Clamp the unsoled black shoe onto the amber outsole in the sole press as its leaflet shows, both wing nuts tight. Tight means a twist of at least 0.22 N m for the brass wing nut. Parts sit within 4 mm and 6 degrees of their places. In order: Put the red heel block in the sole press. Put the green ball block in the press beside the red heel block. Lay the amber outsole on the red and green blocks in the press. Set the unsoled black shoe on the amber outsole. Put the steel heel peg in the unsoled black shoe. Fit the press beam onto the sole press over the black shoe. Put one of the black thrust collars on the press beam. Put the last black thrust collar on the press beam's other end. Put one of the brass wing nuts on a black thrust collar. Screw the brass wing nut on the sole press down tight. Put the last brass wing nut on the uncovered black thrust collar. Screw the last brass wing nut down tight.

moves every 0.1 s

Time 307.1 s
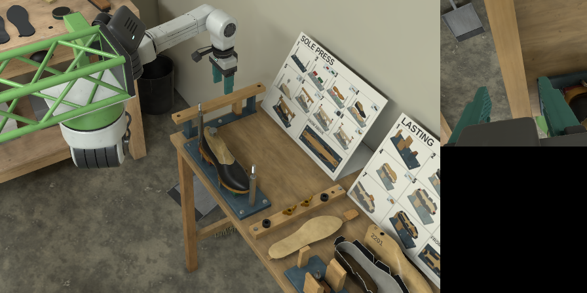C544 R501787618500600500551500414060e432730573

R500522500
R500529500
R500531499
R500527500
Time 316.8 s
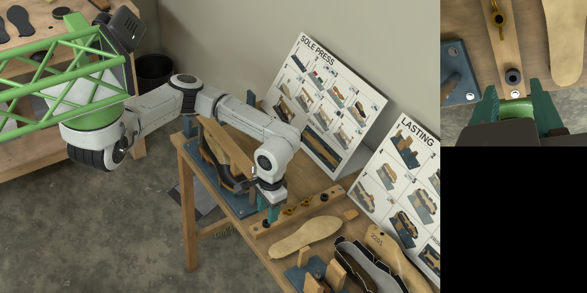C544 R533807500500600500552500414040e474746558

R500505500
R500511500e499502500
R499518501
R500522501500501499500
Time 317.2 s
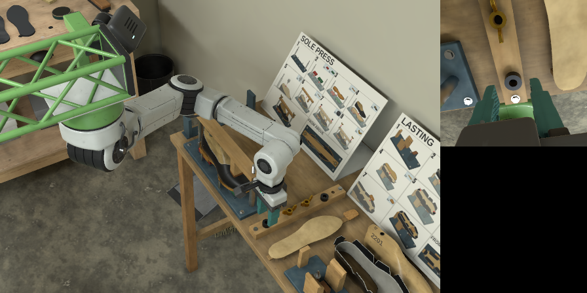C544 R533811500500600500552500414040e474747558

R500521500
R500514500
R499507500
hold
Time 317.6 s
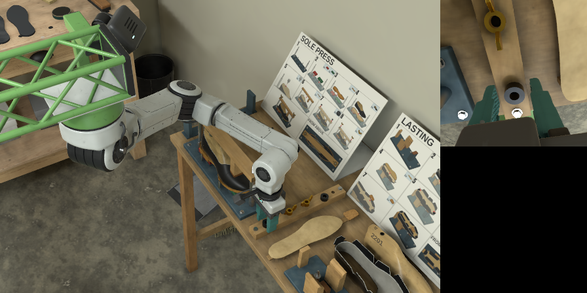C544 R532818500500600500551500414040e473751557

hold
R500499500500500500472
hold
hold
hold
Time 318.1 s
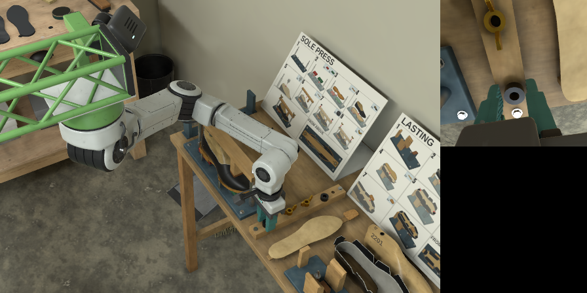C544 R532818500500600500551500414030e473751557

hold
hold
R500499500
R500495500
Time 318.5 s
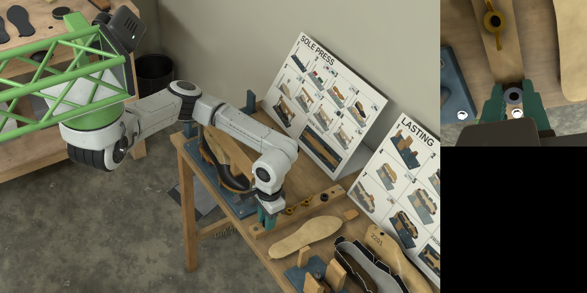C544 R532817500500600500551500414023e473751557

R500488500
R500474500
R499460500e505477506
R499451502e505471507
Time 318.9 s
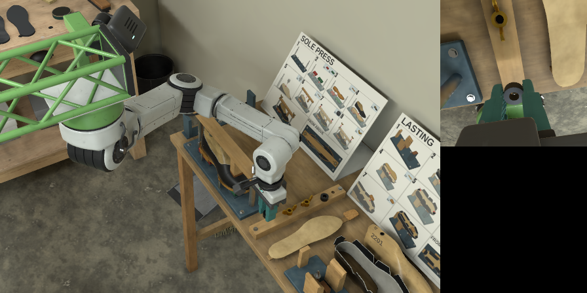C544 R532805500500600500551500414023e474746559

R498448503e503471507
R497447506e501473506
R496447509e498472507
R493450515e492472509
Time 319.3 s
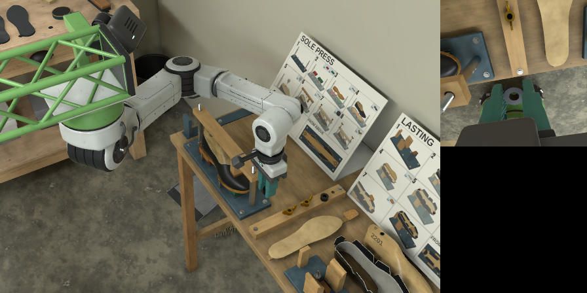C544 R531785503500600500551500414023e474734562

R490455522e485474511
R485467531e473474515
R483479537e465482516
R485488532e469499512
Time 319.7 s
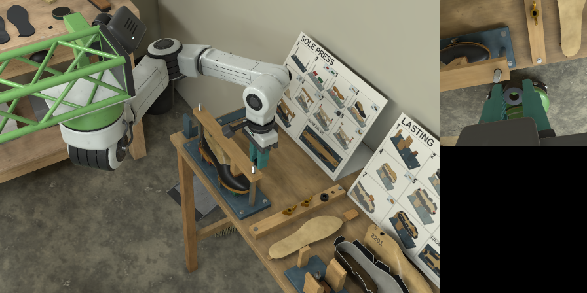C544 R525770517500600500551500414023e463724568

R490494521e482512505
R495498510e493512501
R499499503e499504500
hold
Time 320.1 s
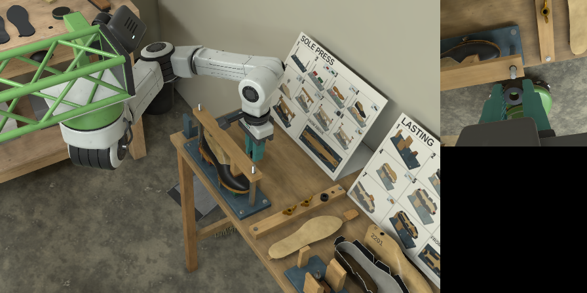C544 R523769521500600500551500414023e458727569

hold
R500504500e498498501
R500510500e499497500
R500517500e498503500
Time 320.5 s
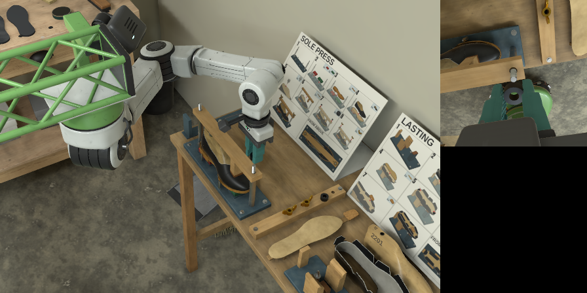C544 R523772521500600500551500414023e458727569

R500522500e496504501
R500521500e496504501
R500517500e498505500
R500515500
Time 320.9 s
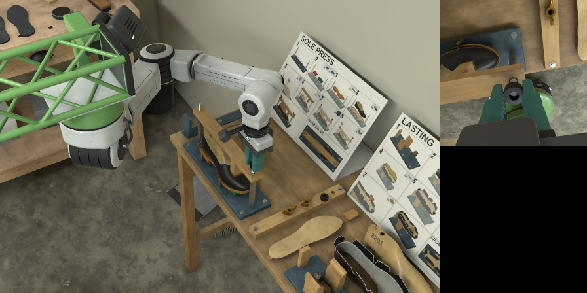C544 R523780521500600500551500414023e457729569

R500515500
R500512500
R499509500
R499505500
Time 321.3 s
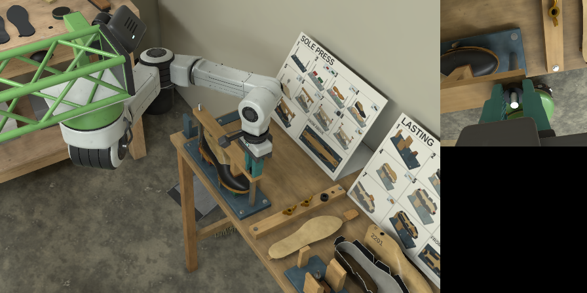C544 R523785521500600500551500414023e456732569

hold
hold
R500500500501500500510
hold
R500500500500500500500
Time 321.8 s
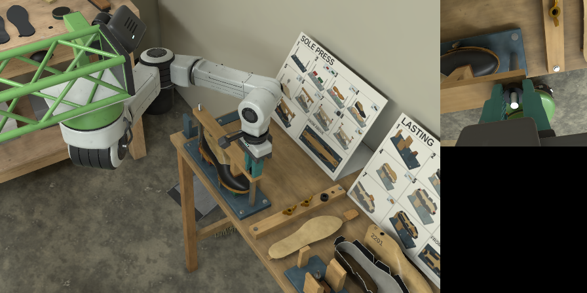C544 R523785521500600501551500414023e456732569

hold
hold
hold
R500498499
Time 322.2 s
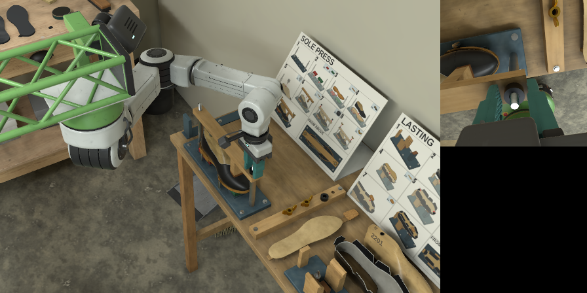C544 R523785521500600500551500414033e456732569

R500494499
R500487500
R500480500
R506475500500500500507
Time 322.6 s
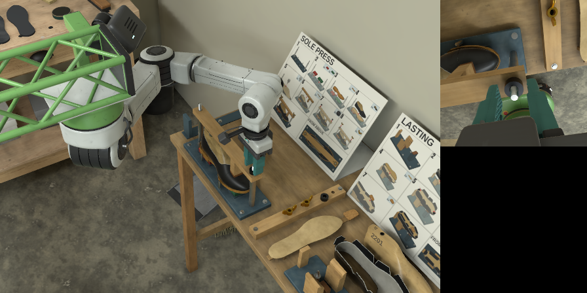C544 R523780521500600500551500414033e456730569

R516474501e515481497
R528486501
R537507502
R542525503
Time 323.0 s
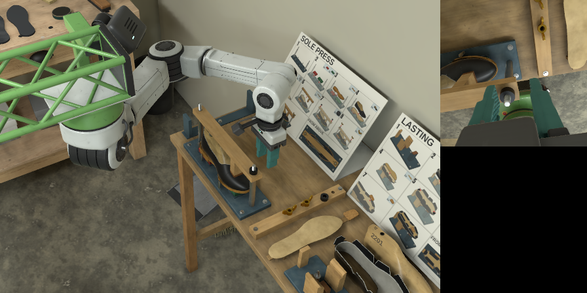C544 R533775521500600500551500414040e465726567

R543531503
R543531502e530513483
R543531502e531511481
R543531503e530510480
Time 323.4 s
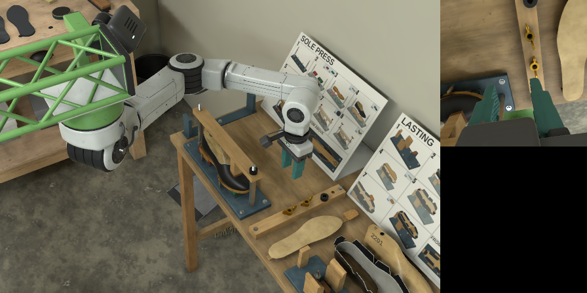C544 R552788523500600500551500414040e478731560

R543532503
R542531503
R541530503
R534525503
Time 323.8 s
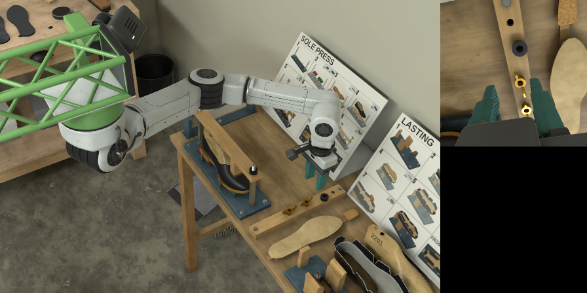C544 R569801524499600500551500414040e491736549

R524518502
R514510501
R506504500
hold
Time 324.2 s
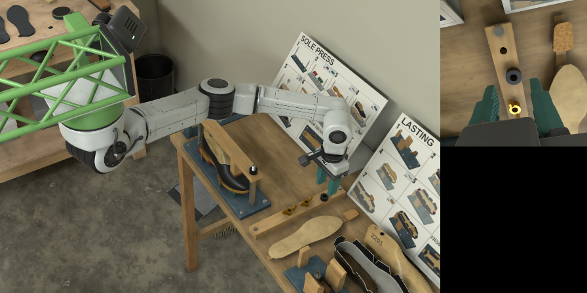C544 R576806525500600500551500414040e497739544

hold
R500505500
R500511500
R500519500
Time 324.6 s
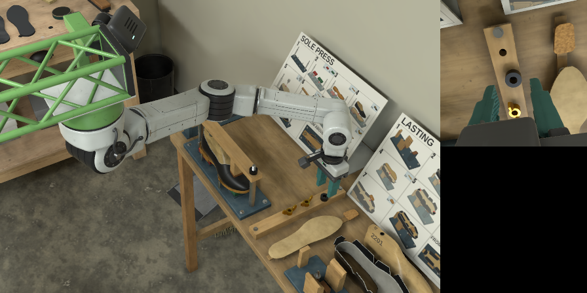C544 R577809525500600500551500414040e497740543

R500523501
R500521500e501508496
R500515500e501504497
R500507500
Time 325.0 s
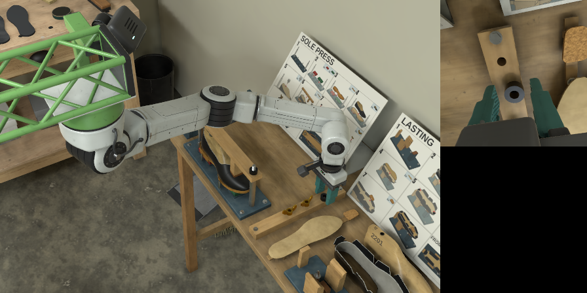C544 R577817525500600500551500414040e497744542

hold
hold
R499499499500499500472
hold
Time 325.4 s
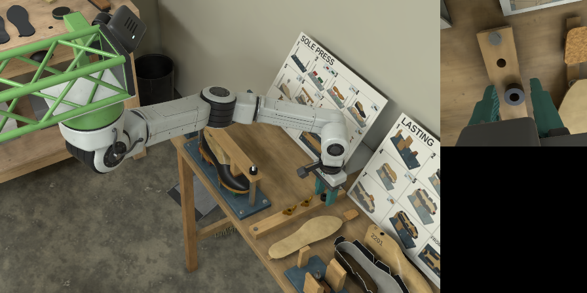C544 R576818525500600500551500414040e497744542

R500499500500500500500
hold
hold
hold
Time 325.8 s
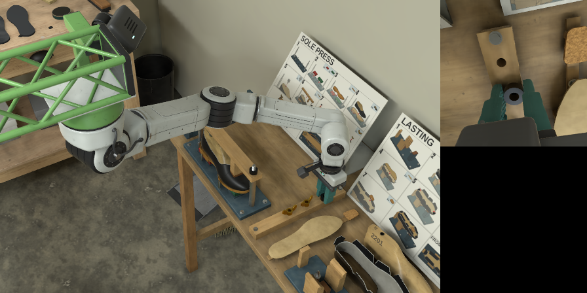C544 R577817525500600500551500414024e497744542

hold
hold
R500499500
R500495500
R498488501
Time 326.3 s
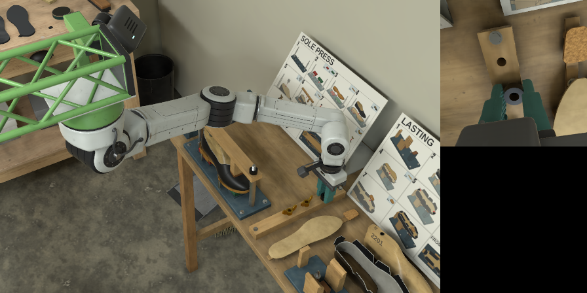C544 R577816525500600500551500414023e497744542

R490477507
R479469514
R468467522
R461471526e463486534
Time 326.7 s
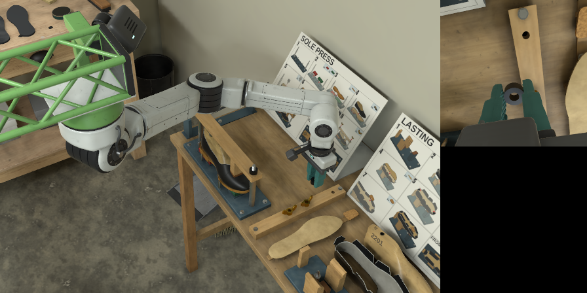C544 R567804532501600500551500414023e489739551

R458474529e459486533
R456477530e457488530
R455478530e454490527
R455479530e455490523
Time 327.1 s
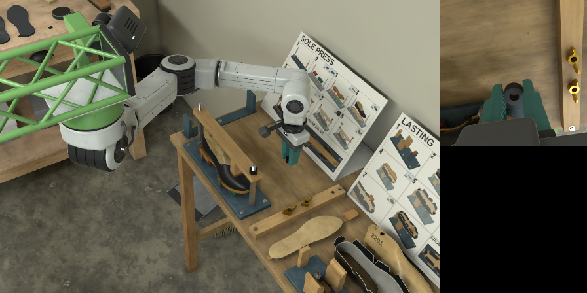C544 R548794544501600500551500414023e470734564

R455480531e454490520
R455482531e453491517
R455482531e453491514
R455482530e454497510
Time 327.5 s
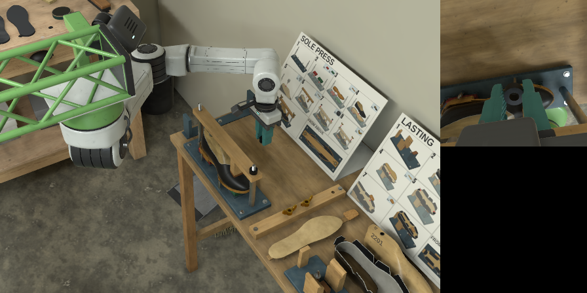C544 R529786557500600500551500414023e450730571

R455482530e453501507
R455483531e454503504
R455483531e455500502
R455482531e456499500
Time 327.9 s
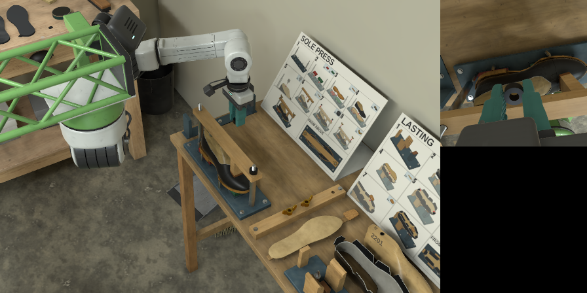C544 R509779569500600500551500414023e430731573

R455481530e459503497
R456482530
R457483530e464502494
R459484528
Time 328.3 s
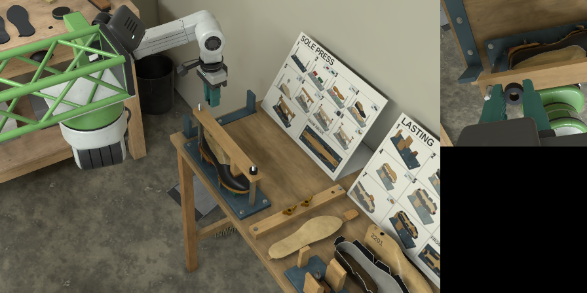C544 R491772582501600500551500414023e413731570

R468488521
R479492514
R491496507
R497498502
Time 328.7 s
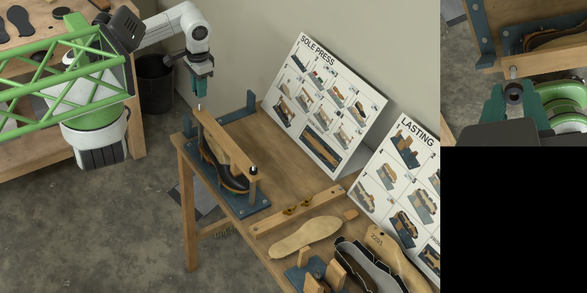C544 R483769587500600500551500414023e405730569

hold
hold
R501505500
R501510501
R501517501e497502499
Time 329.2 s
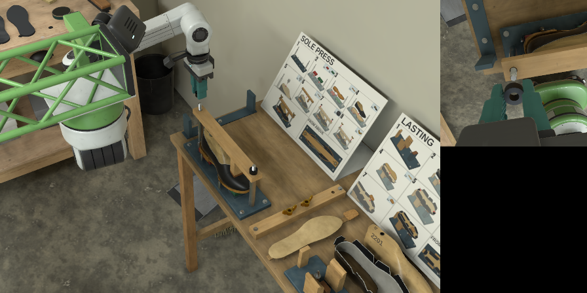C544 R483771587500600500551500414023e405731569

R501522500e495497499
R500520500e496499499
R500517500e499505499
R500515500e500507499
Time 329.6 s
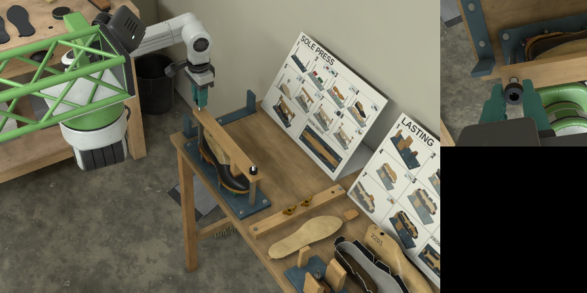C544 R483779587500600500551500414023e404732568

R500515500
R500512500
R500509500
R500505500
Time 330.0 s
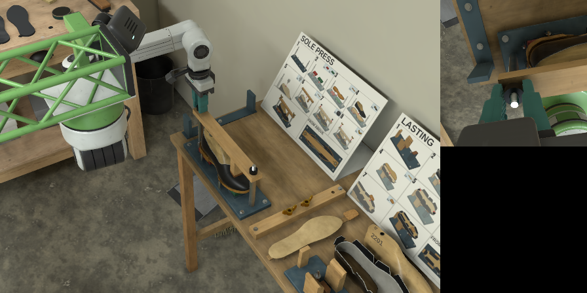C544 R483785587500600500551500414023e404735568

hold
hold
R500501500500500500510
hold
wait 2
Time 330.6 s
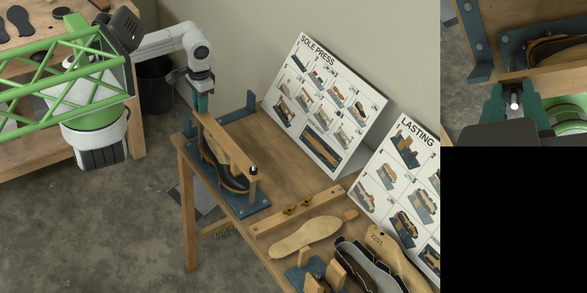C544 R483785588500600500551500414027e404735568

hold
hold
R500497499
R500493499
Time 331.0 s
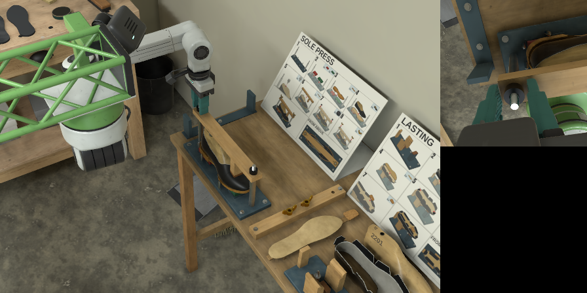C544 R483785587500600500551500414033e404735568

R500486500
R500480500
R502471498500500500504
R505460494e510492504
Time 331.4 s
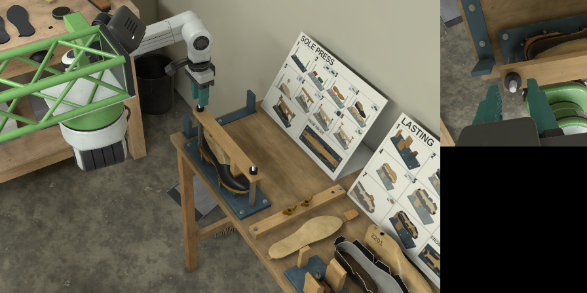C544 R484775587500600500551500414033e404731568

R512459485e518498505
R522469473e526500506
R530484463e529499506
R534499459e532499506
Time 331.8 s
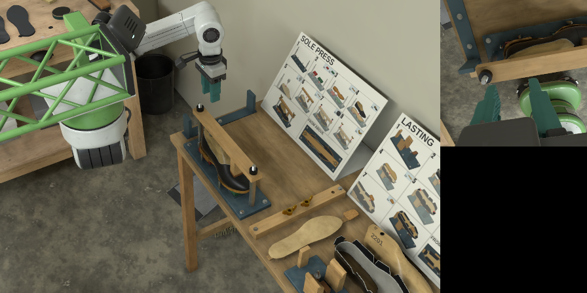C544 R494764575500600500551500414037e414730571

R534511459e531498505
R534517459e533503503
R533520460e534503501
R533524461e532499501
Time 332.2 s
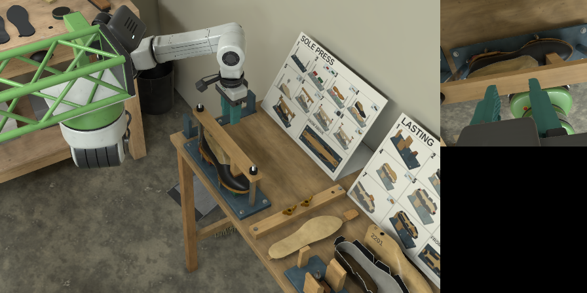C544 R509771558500600500551500414037e428731572

R532525462e535502499
R531525463e536508497
R531526463
R531526463
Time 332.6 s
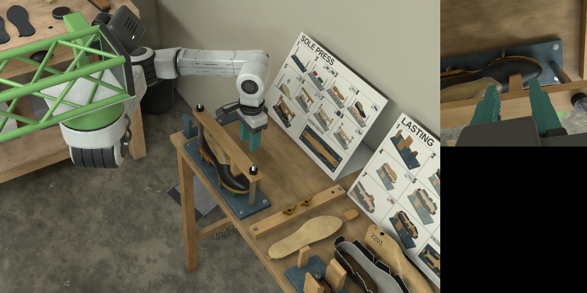C544 R522783543500600500551500414037e443733571

R531526462
R531526462
R531526462e541513484
R531526463e540511482
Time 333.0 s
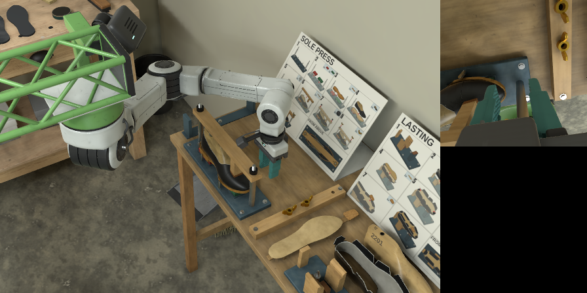C544 R536794527500600500551500414037e461740566

R531525464e537512481
R530525464e537513478
R525521469
R518515478
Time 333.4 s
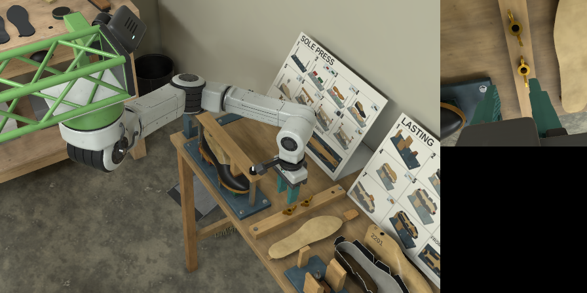C544 R547803514500600500551500414037e477745557

R510508488
R504503495
R501500499
hold
hold
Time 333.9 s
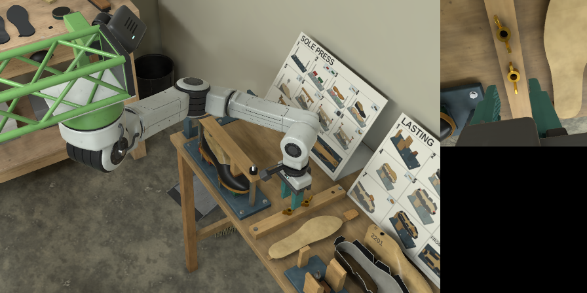C544 R549805511500600500551500414037e480746555

R500505500
R500512500
R500521500
R500525500
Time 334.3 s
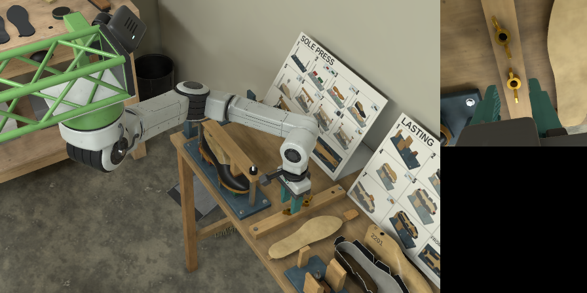C544 R550812511500600500551500414037e479749554

R500523500e499509497
R500516500
R500508500
hold
